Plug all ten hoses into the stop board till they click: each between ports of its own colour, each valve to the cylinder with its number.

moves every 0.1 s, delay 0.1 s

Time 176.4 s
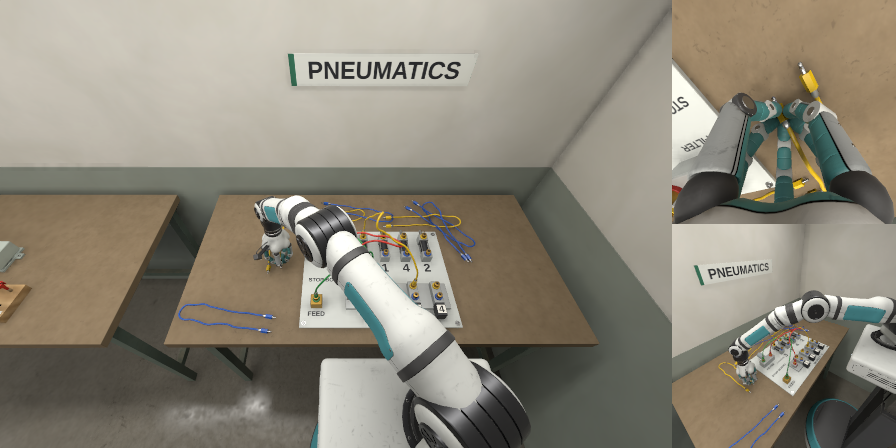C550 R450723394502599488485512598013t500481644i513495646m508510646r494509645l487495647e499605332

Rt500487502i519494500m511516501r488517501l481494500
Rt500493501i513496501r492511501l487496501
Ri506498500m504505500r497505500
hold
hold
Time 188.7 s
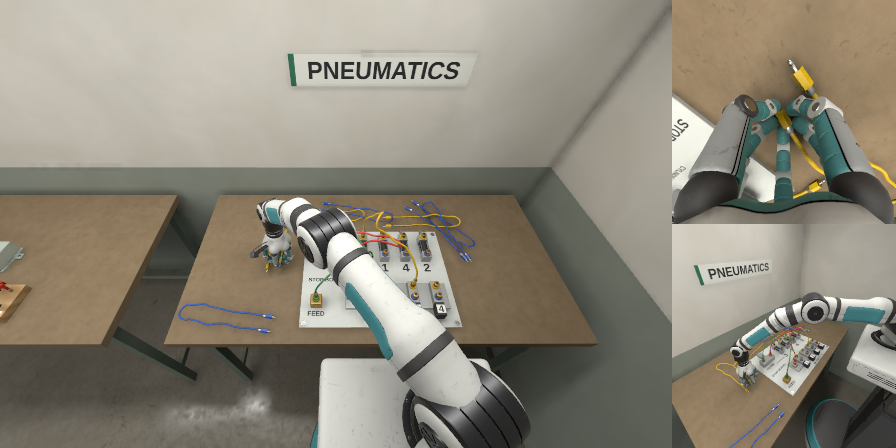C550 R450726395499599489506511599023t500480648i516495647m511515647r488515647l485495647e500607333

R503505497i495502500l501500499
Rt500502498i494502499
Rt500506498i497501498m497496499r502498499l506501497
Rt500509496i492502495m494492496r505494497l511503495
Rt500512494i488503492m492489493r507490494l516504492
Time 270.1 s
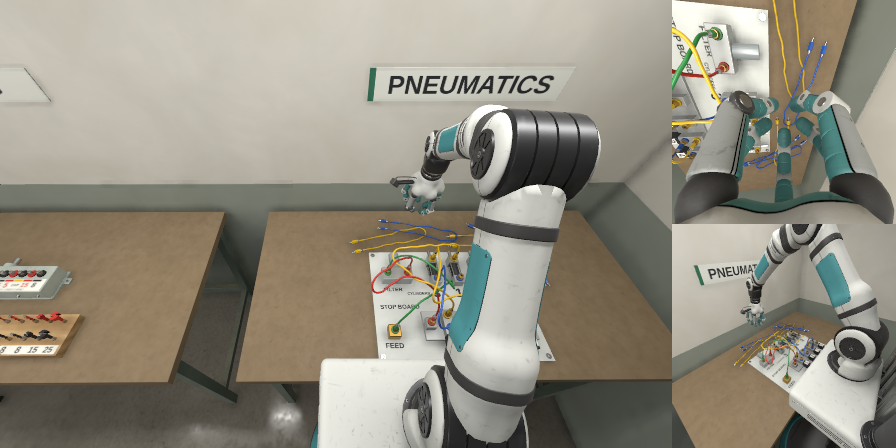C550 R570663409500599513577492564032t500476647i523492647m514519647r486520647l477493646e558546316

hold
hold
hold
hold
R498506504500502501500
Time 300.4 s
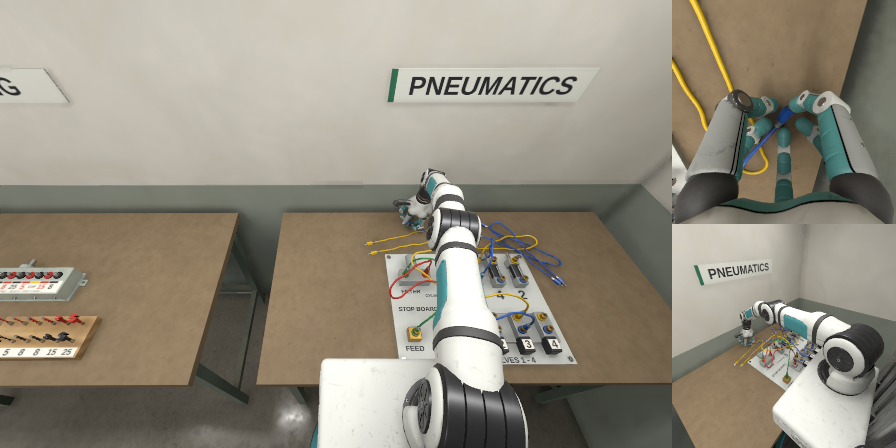C551 R582725442490599506578504563032t500475646i523492647m514519646r486519646l477493646e569621347

R501503498
R500502498
R500502498t500502500i498501500m499499500r500499501l501500501
R500502498500499500500t500505500i495502500m497496500r502497501l503501501
Rl504501501
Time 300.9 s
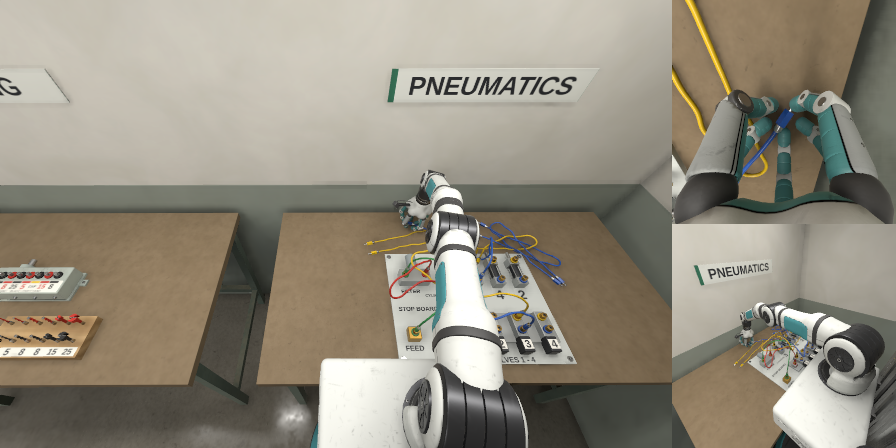C550 R583726443490599507577504563031t500476646i523492647m514519647r487519646l478492646e569623347

R499503498500500500500t500505500i495502500m497496500r503496500l504502500
Rt500505500m497496500r503496500l505502500
Rt500505500i499500499m497496500r501500500l500501500
Rt500505500m497496500r500501500
Rt500505500m497496500
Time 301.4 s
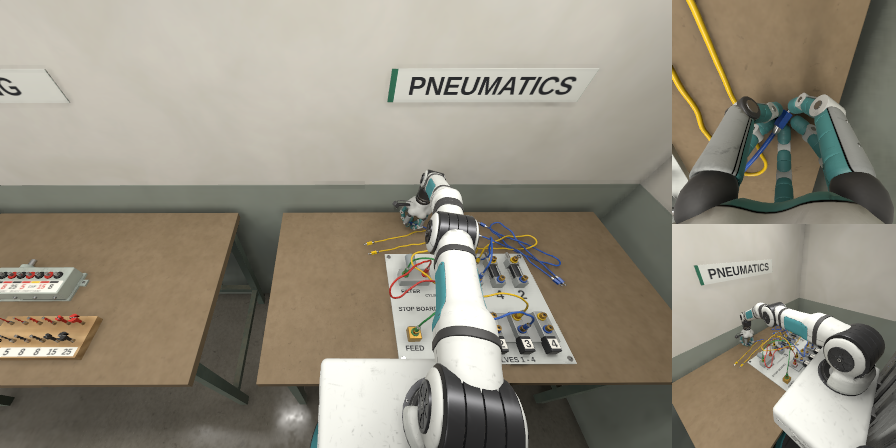C550 R583726443490599507577503563018t500484647i521493647m509513647r489516647l482493647e569623347

Rt500505500m497495500
Rt500501499i497501499m498497498r501498499l502501499
Rt500504497i492503497m496494495r505494497l507503497
Rt500507495i488504494m493490492r508490494l512504494
R500502497t500508495i487504493m493489492r508489493
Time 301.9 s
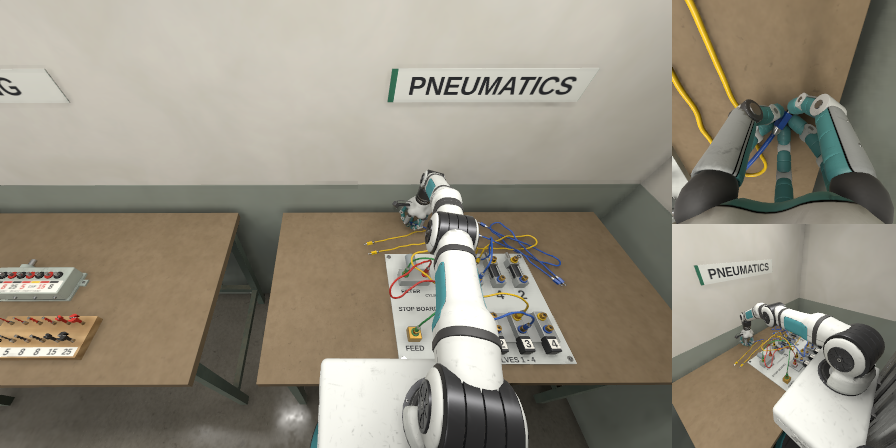C550 R583726443490599507577503563014t500487646i520493647m508511647r490515646l482494646e569624347

R500499497r505491495
R500496497l509505495
R500494497i491503496m495489494r503492496l508506495
R501491498t500505498i499501500m497492496r501494498l504505498
R501490499l504505497
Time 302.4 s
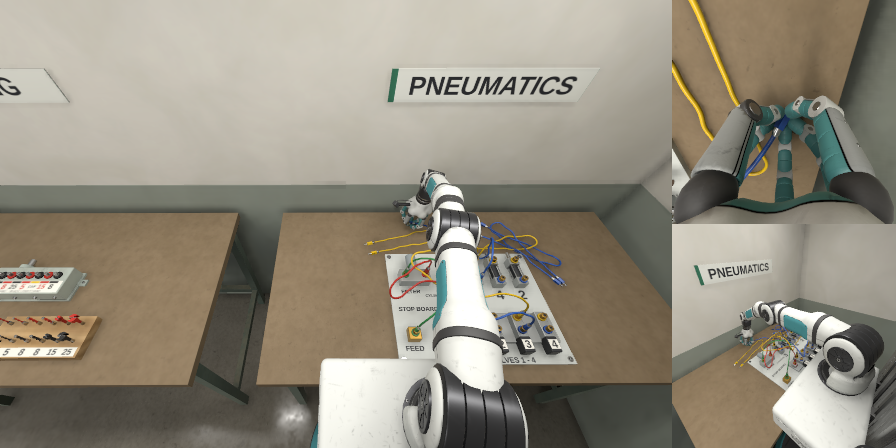C551 R582725442490599507577504563012t500488646i515495644m507511646r492514645l485493645e569621347

R500491498r500494497
Rt500505497l504506497
hold
hold
hold
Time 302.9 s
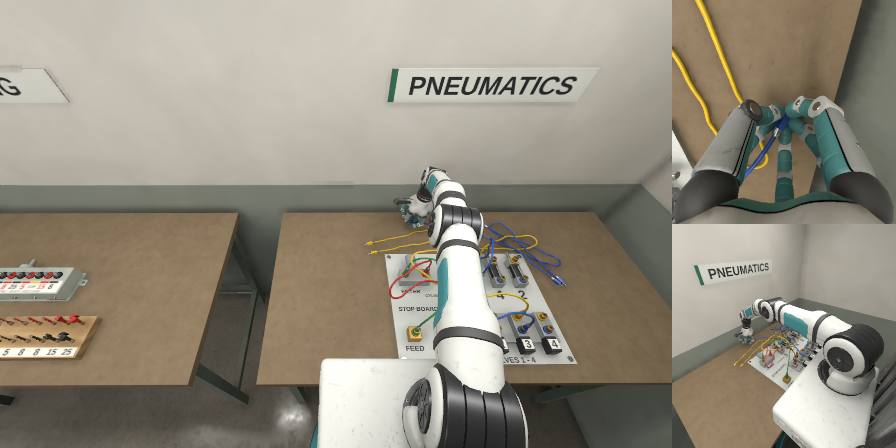C551 R583722442490599507577504563012t500488646i516495645m507511646r491514645l484494645e569618347

R500497498t500510495i492503496m492486491r504487494l511508493
R500495498t500516490i483506490m487479484r509480487l519511487
R500494499t500518488i481507488m486477481r510477485l522512484
R500494499i483506489
R500492499i489504493m486479481r509478485l520512484
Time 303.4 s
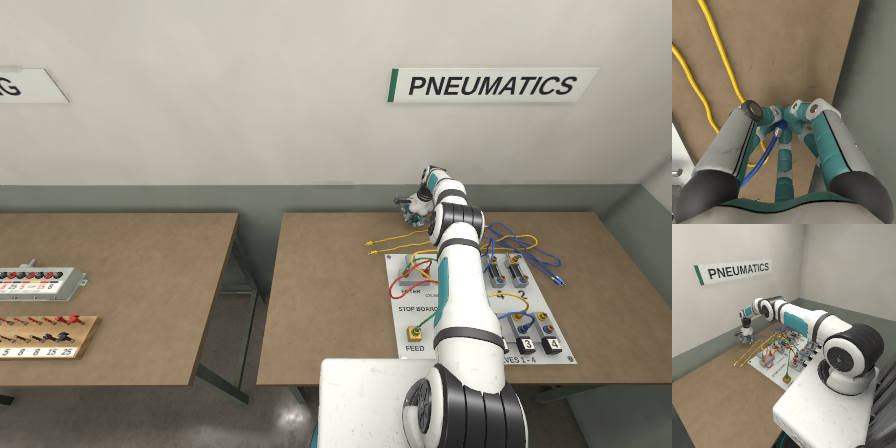C551 R583721442490599507577504563009t500489645i511497642m506509645r493513644l486494645e569616347

R500488499l520513484
R500485498
R500483498
R500485498r508478484
R500488499t500518488i490503494r508477484l520514484
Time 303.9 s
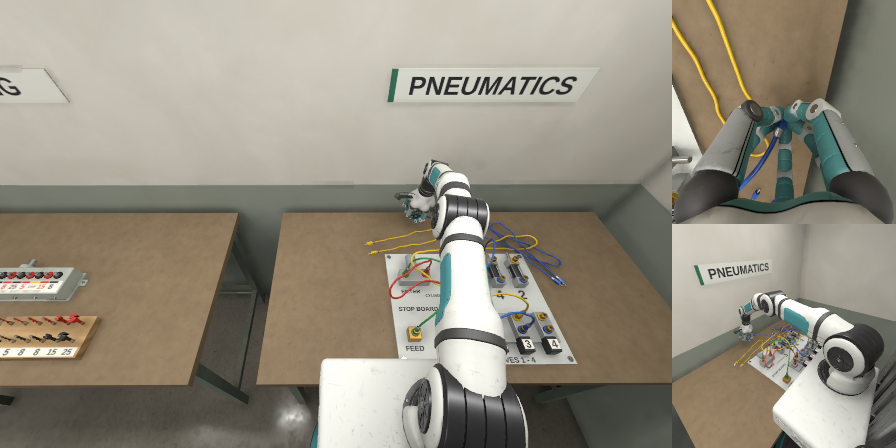C551 R583714442490599507577504563009t500489645i511497643m506509645r493513644l486494644e569610347

R500494499
R500497499
hold
Rt499519487m485478480r508476483l521515483
Rt499516488i493502496m486480482r506477485l518514485
Rt499512492i499500500m489485488r502482490l513513490
Rt500509494i503499502m492488491r500485493l509512493
Rt499507496i504499502m494491493r499489495l506511495
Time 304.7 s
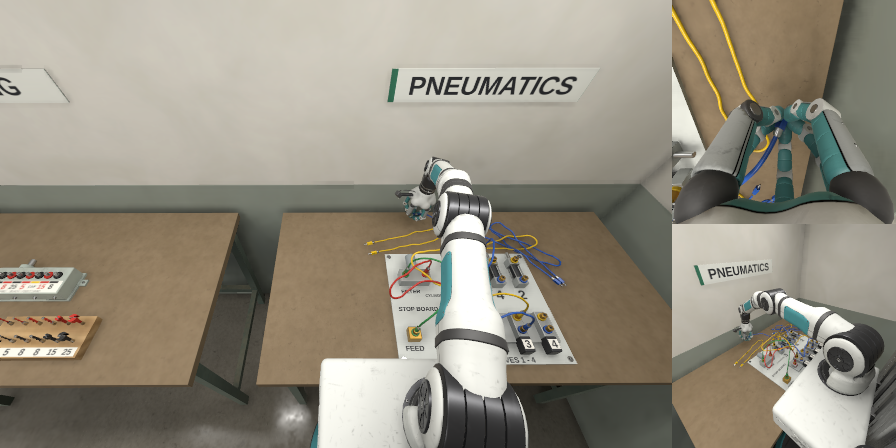C551 R582712442490599507577504563009t500489645i511496643m506509645r492513644l486494644e569608347

Rt499506497i505498502m495493495r498491497l504509496
Rt499505498m496495496r498493498l503507497
Rt500503498i503499502m497496497r498495498l502505498
Rt500502499i499501499m499497498r498496499l501504499
Rt500506497i492503496m495492495r503490495l508507495
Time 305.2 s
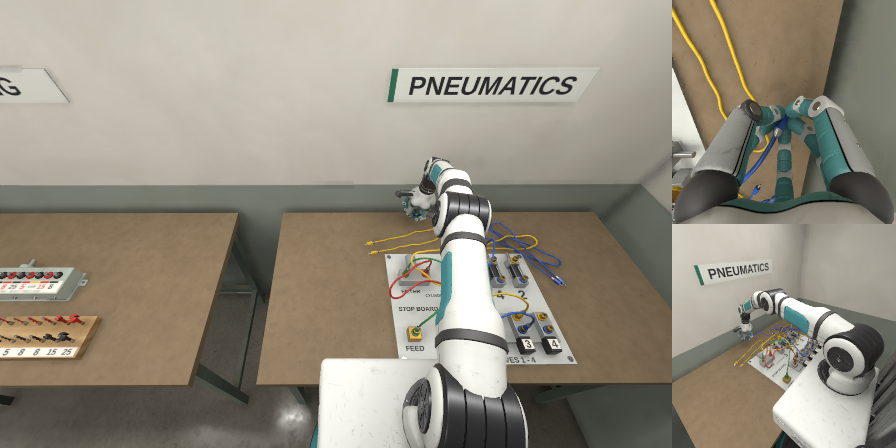C551 R582712442490599507577504563011t500488645i516495645m506510645r491514645l484494645e569608347

Rt499515491i481506488m487482486r509481487l519511487
Rt499523484i473509479m481473474r516472476l529514476
Rt499524482i475508480m480472471r516471474l530515474
Rm481472471r516471474
Rt499523482i476507480
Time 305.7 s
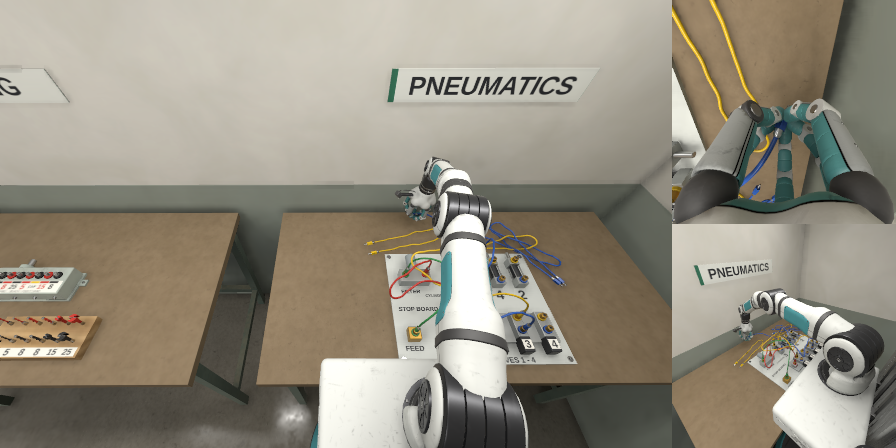C551 R582712442490599507577504563008t500490645i510497642m506509645r492513644l486495644e569608347

Rt499522484i477507481m482473473r514472476l527514477
Rt499517489i484505488m486478481r509477484l520512484
Rt499514490i487504490m487481483r508479486l518512486
Rt499510494i493502495m491486490r503484492l512510492
Rt499507496i498500498m494490493r500488495l507509495
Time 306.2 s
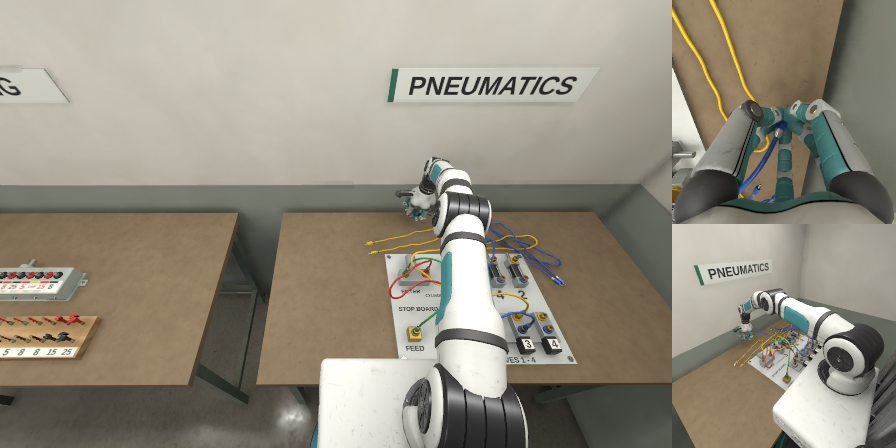C551 R582712442490599507577504563008t500490645i510497642m506509645r492513644l486495644e569608347

Rt500504498i502500501m497493496r498491497l504508497
Rt500503498i503499501m498494497r498493497l502507497
Rt500502499i502499501m500495498r498495498l502506498
Ri502499501m500497499r499496499l501505499
Rm499496498r500495498l503505498
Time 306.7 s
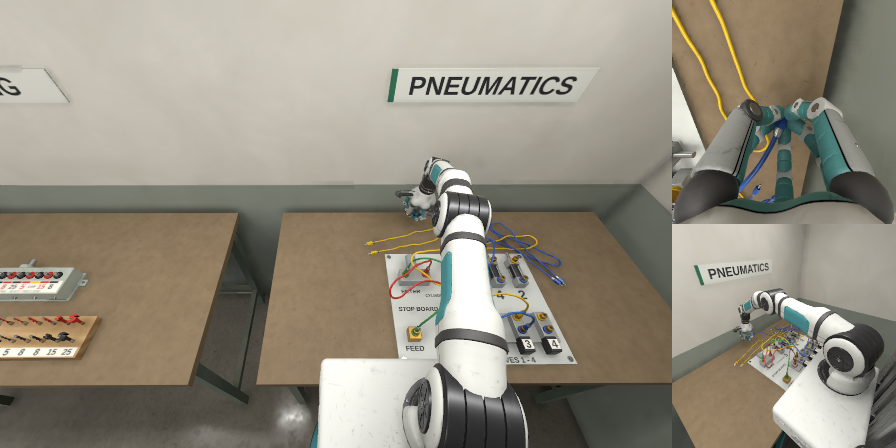C551 R582712442490599507577504563011t500488645i513496643m507510645r491514645l484494645e569608347

Rt499509495i492502496m493489493r504488493l511507493
Rt499516490i482506488m487481484r511479485l521511485
Rt499521485i477508482m483476477r514474479l527512479
Rt499521485i478507483m483476477l526513479
Rt499520485i478507482
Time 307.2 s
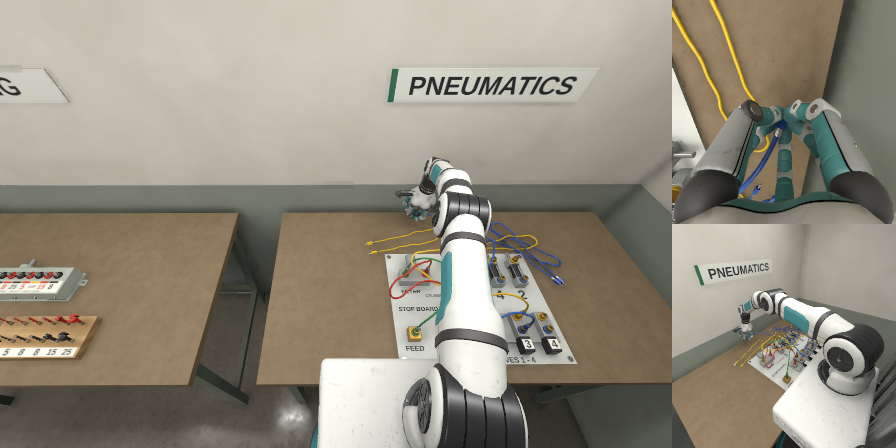C551 R582712442490599507577504563008t500489645i510497642m506509645r492513644l486494644e569608347

Rm484476477
Rt499519487i480506483m485477479r512476481l523513481
Rt499513492i486504490m489483486r507481488l516510488
Rt500508496i493502495m494489493r502487494l509508494
Rt500504498i499500499m498493497r499492497l504507497
Rt500503498i501500499m500495498r497494498l502506498
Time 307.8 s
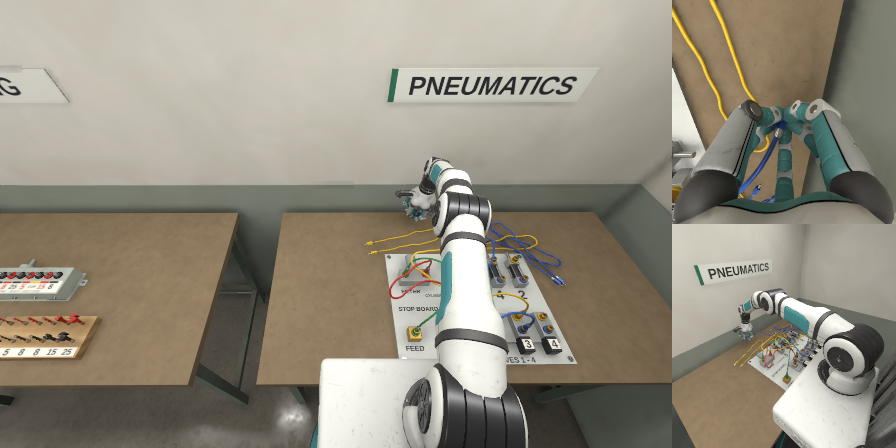C551 R582712442490599507577504563009t500489645i510497642m506509645r492513645l486494644e569608347

Rt500502499i503499501m500496499r498495499l501506499
Rt500502499i503499502m501497499r498496499l501505499
Rm500497498r499495498l502504498
Rt500508495i493502496m494490493r504488493l511507493
Rt500515490i483506488m488482485r510480485l520510485
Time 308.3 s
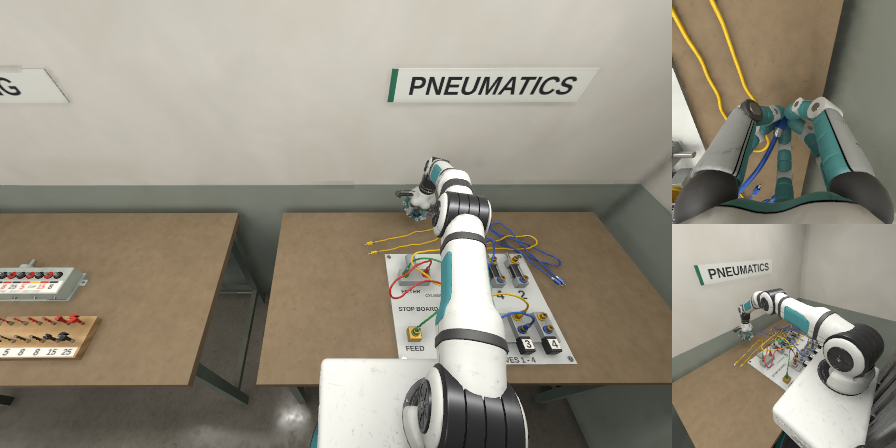C551 R582712442490599507577504563011t500488645i514495644m508509645r491514646l484494646e569608347

Rt500519487i478507484m485479481r513476482l525511482
Rm485479481
Rm485478480r511476482
Rt500519487i481506485m484478480l523512482
hold
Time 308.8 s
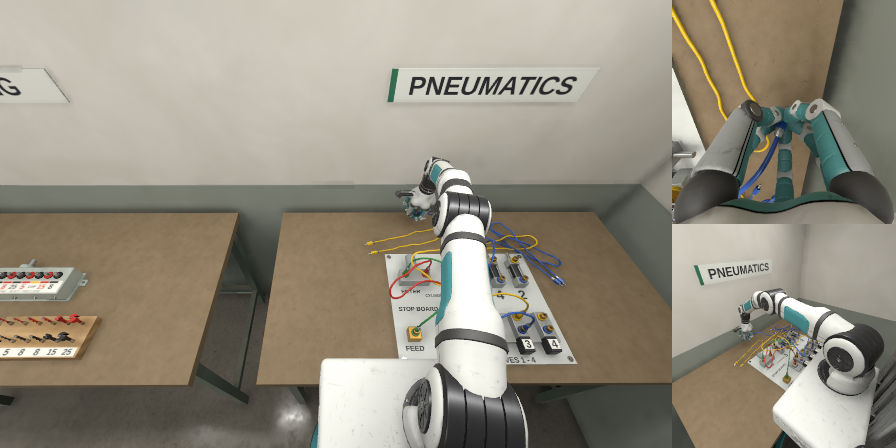C551 R582712442490599507577504563008t500490644i509497641m506508644r493513644l487494644e569608347

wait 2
Rt500513491i488504491m489483486r506481488l516510488
Rt500509495i493502496m492488492r503485493l511508493
Rt500506496i497501498m495492494r500489495l507507495
Rt500505498i500501500m497494497r499491497l505506497
Rt500503498i502500501m498496497r498492497l503506497
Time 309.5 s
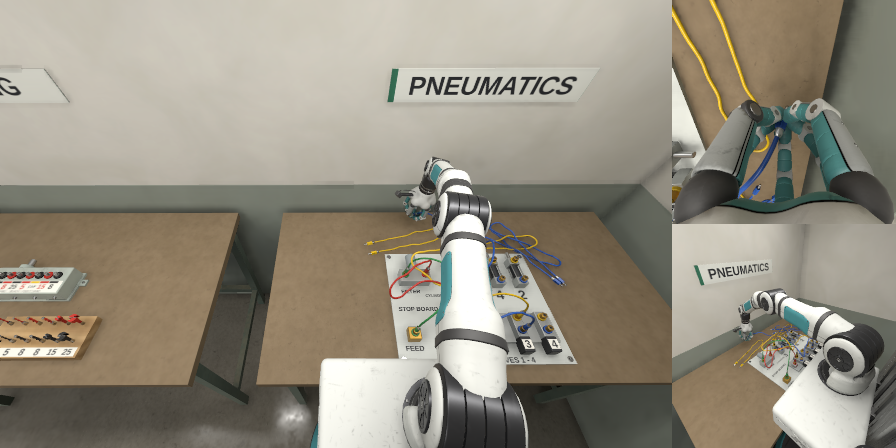C551 R582712442490599507577504563009t500489645i509497641m507509645r492513645l486494645e569608347

Ri503499501m499497498r498494498l502506498
Rt500504498i500500501m498495497r500493497l504506497
Rt500511493i490504493m491487490r507484490l515509490
Rt500517489i482506488m487481484r512478484l522511484
Rm487481484r511478484
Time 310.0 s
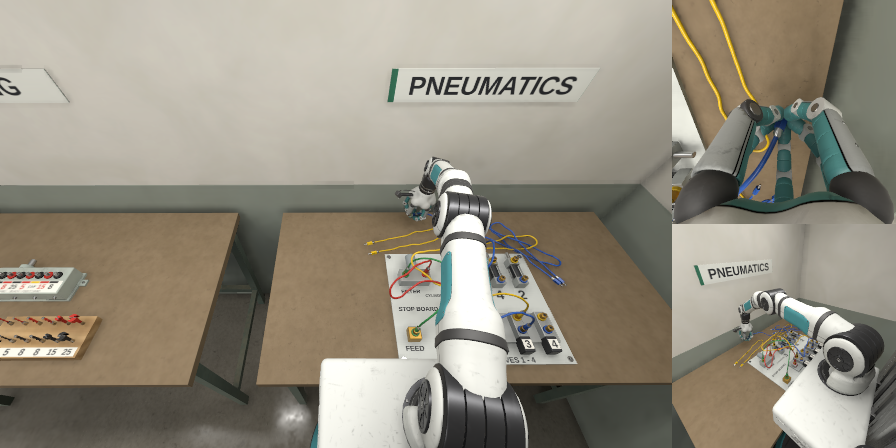C551 R582712442490599507577504563010t500489645i511496642m507509645r491513645l485494645e569608347

Ri484505489m487481484
Rt500516489i484505488r510478483l521512484
Rt500517489m486480483r510477483
Rt500517488i483506487m486479482r511476482l522512483
Rt500518488
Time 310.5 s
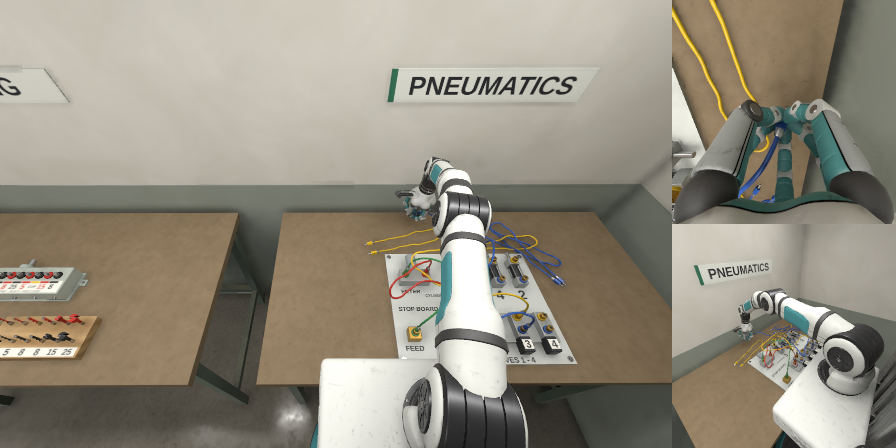C551 R582712442490599507577504563008t500490644i509497641m506508644r492513644l486495644e569608347

Rt500518487i482506486m485479481r511475481l523512482
Rt500519487m485478480r511475480l524513481
hold
Rt500513491i488504492m489484487r507480487l517511488
Rt500509494i493502496m493488492r503484491l511509492
